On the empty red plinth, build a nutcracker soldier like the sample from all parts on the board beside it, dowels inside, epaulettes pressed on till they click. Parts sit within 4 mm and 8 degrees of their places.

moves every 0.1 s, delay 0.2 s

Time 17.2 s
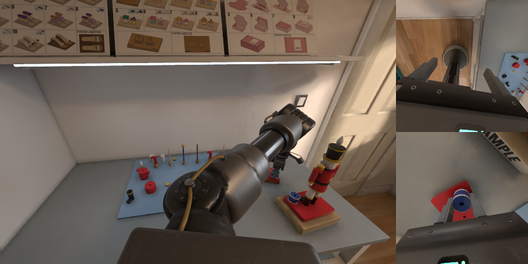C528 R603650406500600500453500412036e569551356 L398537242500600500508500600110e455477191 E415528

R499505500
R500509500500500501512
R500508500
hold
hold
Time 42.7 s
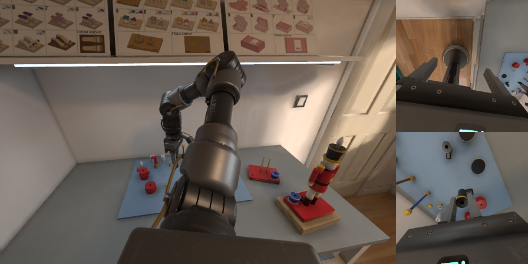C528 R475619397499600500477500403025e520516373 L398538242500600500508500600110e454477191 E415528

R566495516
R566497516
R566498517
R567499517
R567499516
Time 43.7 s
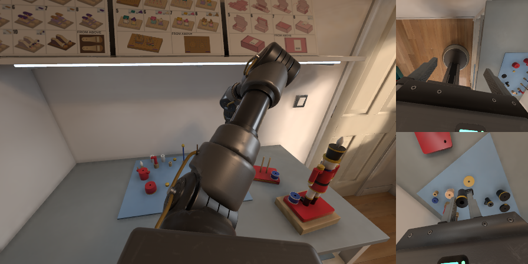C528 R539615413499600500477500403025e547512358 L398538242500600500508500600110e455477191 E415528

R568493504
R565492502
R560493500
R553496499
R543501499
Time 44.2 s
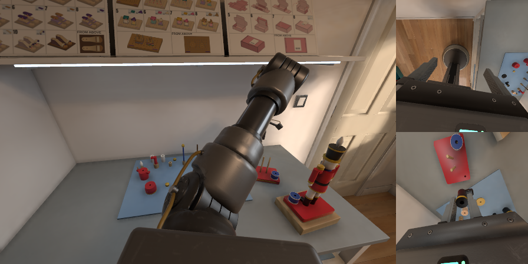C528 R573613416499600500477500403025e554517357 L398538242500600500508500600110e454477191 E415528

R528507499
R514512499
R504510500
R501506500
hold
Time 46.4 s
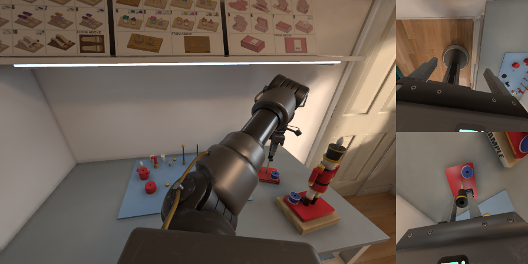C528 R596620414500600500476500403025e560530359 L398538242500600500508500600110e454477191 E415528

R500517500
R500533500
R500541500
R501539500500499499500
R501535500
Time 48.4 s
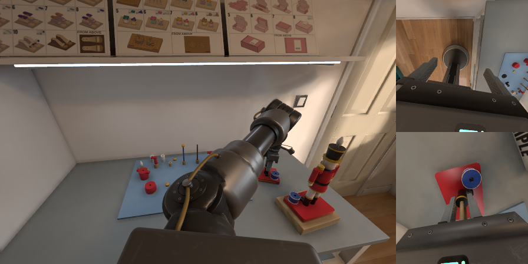C528 R596646414500600500477500403025e563549362 L398538242500600500508500600110e455477191 E415528

hold
hold
hold
R500495500
R500486499
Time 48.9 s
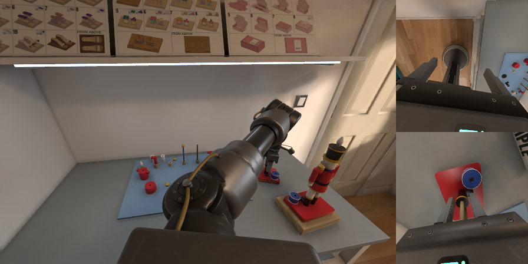C528 R596646414500600500477500403036e562549362 L398538242500600500508500600110e455477191 E415528

R501474499
R501464499
R499456500
R497451500
R486457501500498500500
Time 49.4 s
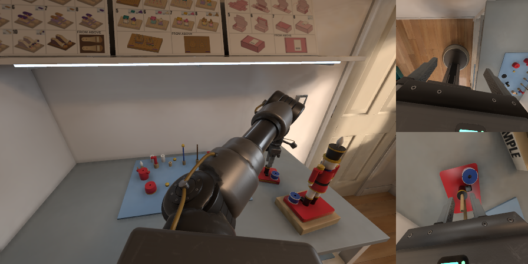C528 R596635414501600500477500403036e562542361 L398538242500600500508500600110e455477191 E415528

R469472503500495500500
R452487503500492500503
R442497501499490500500
R437503498499488500500
R435507494500485500500
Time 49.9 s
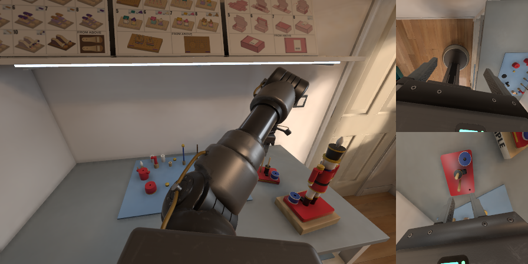C528 R582620415501600500485500401037e558525358 L398538242500600500508500600110e455477191 E415528

R434512492500483500500
R435518491500481500500
R435523489499480500500
R436524486499478501503
R436520483500478501500
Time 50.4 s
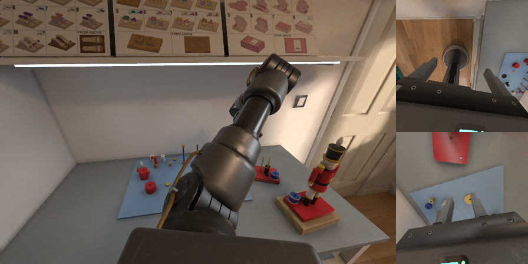C528 R550626412502600500514500401039e551518360 L398538242500600500508500600110e455477191 E415528

R437515479500478501500
R438511476500480501500
R441509474500482501500
R447509477500485501500
R456510480500489501500
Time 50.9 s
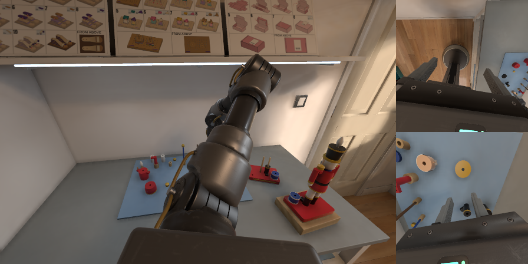C528 R518635402501600500549499413042e541518366 L398538242500600500508500600110e455477191 E415528

R469512485500493501500
R483515491500496501500
R493513496
R498509499
R499504500
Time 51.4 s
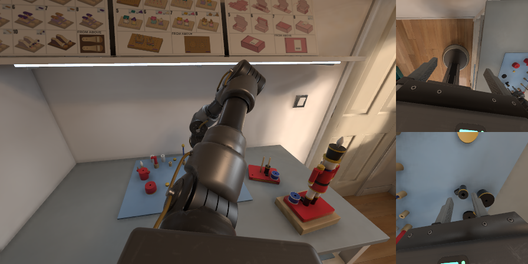C528 R501641394501600500561500421042e534522372 L398538242500600500508500600110e455477191 E415528

hold
hold
hold
R501500500
hold
hold
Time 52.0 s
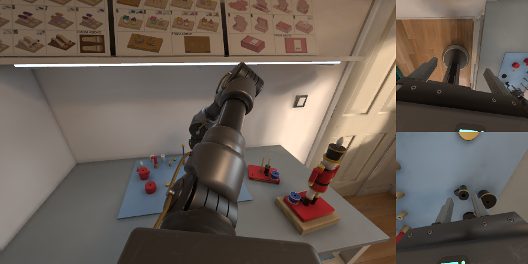C528 R501643394500600501561500421042e533524373 L398538242500600500508500600110e455477191 E415528

hold
R501508499
R502516498
R502519498499500500500
R502515499499500500460
R501509499500500500460
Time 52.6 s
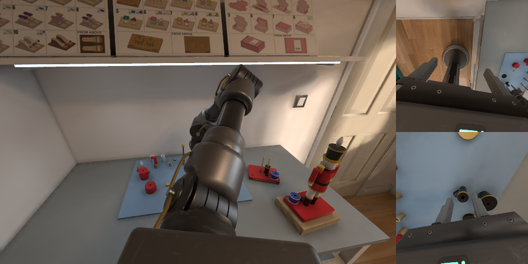C528 R501646394500600500561500421042e533526374 L398538242500600500508500600110e455477191 E415528

R501503499500500500460
hold
R500499500500500500473
hold
R500498500
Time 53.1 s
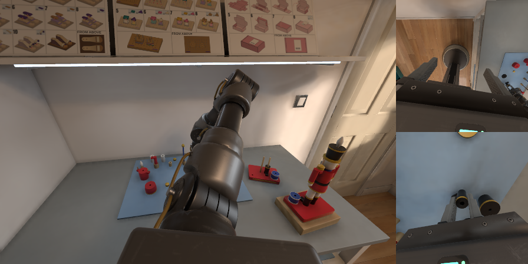C528 R502650394500600499561500421025e532529376 L398538242500600500508500600110e455477191 E415528

R500489499
R501479500
R508471504500497500500
R517468510500494500500
R531472520500489500500
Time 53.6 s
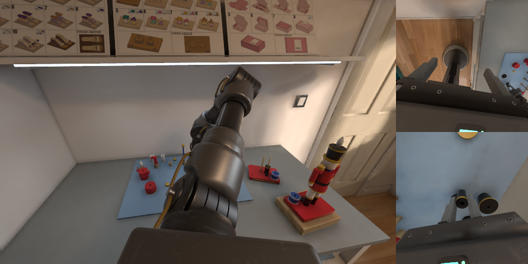C528 R502646394500600500561500421025e533526374 L398538242500600500508500600110e455477190 E415528

R543479528500485500500
R552486533500480499500
R558489536500476499500
R560491536499473499500
R561493535500470499500
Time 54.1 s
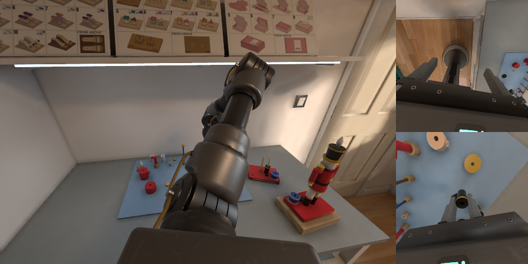C528 R516635403500600499574500433025e538517367 L398538242500600500508500600110e455477191 E415528

R560495534500467499500
R560496533500464499500
R560496531500463500500
R559496528500463500500
R556494524500464500500
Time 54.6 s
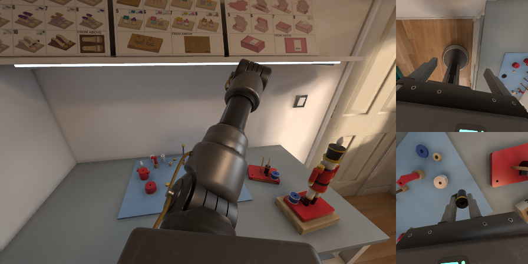C528 R549631422502600499599498484025e537521370 L398538242500600500508500600110e455477191 E415528

R552492520501467500500
R547489515501470500500
R544486509501473500500
R539482503500476500500
R535479496500478500500
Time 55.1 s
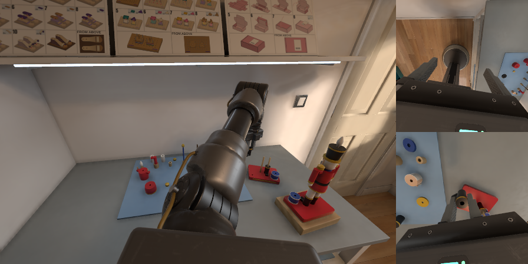C528 R574628433501600499593499538025e543536373 L398538242500600500508500600110e455477190 E415528

R529476487500479501500e514500491
R524474478500480500500e514481486
R514476469500481500500
R506480463500483500500
R497488463500486501500
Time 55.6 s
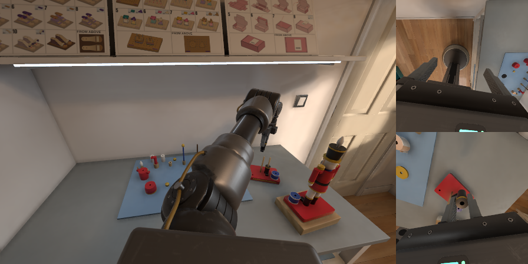C528 R592618431500600500570500572025e551539369 L398537242500600500508500600110e455477190 E415528

R494496468500489501500
R494506480500493500500
R497512491500496500500
R499512499
R500508500
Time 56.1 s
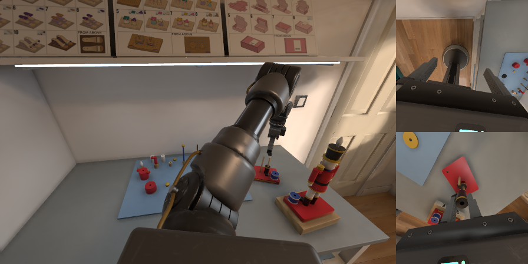C528 R593612415500600501549499587025e553520359 L398538242500600500508500600110e455477191 E415528

hold
hold
hold
hold
hold
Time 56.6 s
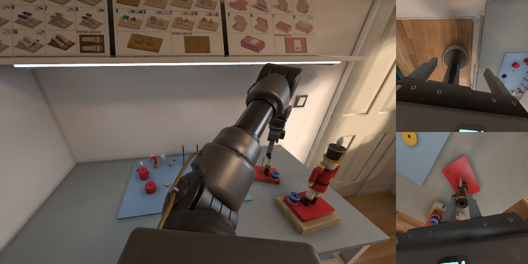C528 R592616414500600501547499588025e554521359 L398538242500600500508500600110e455477191 E415528

hold
hold
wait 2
R495501502499500500500
R491502505
R490502506
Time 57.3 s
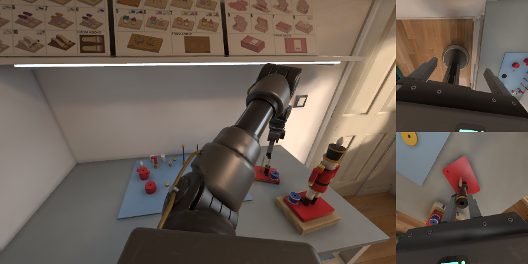C528 R592616414500600501548499588025e554521359 L398538242500600500508500600110e455477191 E415528

R491502504
R494505502
R498508500
R500509500
R500508500
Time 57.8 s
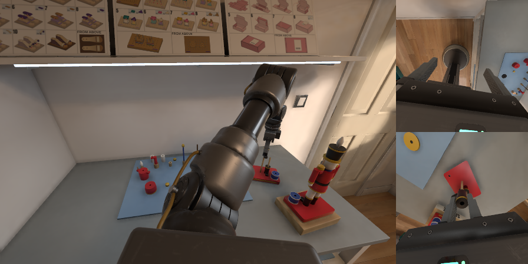C528 R589617416500600500548500588025e552522361 L398538242500600500508500600110e455477191 E415528

R500505500
hold
hold
hold
hold
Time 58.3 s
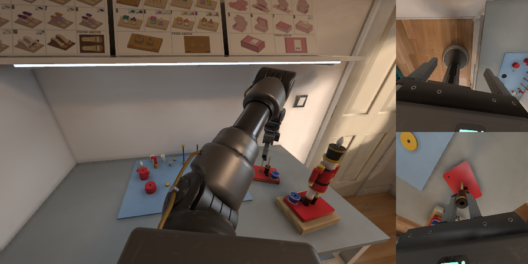C528 R588620416500600500548500588025e552524362 L398538242500600500508500600110e455477191 E415528

R500516500
R500532500
R499540501
R500538501e510528504
R500535500e512528501
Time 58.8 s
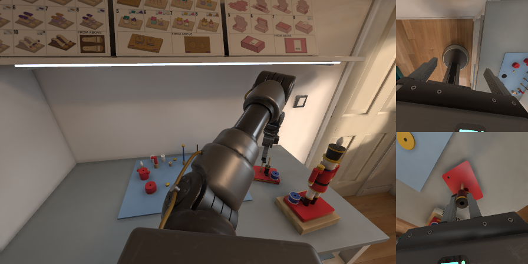C528 R589626416500600500548500588025e554528363 L398538242500600500508500600110e455477191 E415528

R499531499e511527501
R500526499e507523502
R500522500e505520501
R500514500
hold
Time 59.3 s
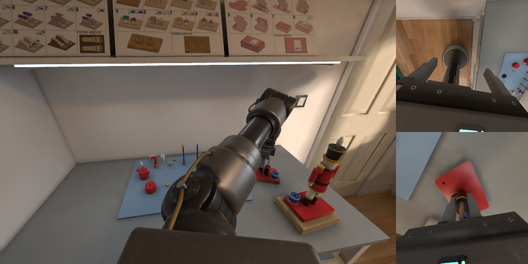C528 R588644416500600500548500588025e558541364 L398538242500600500508500600110e454477191 E415528

hold
hold
hold
R500500500500500500500
hold
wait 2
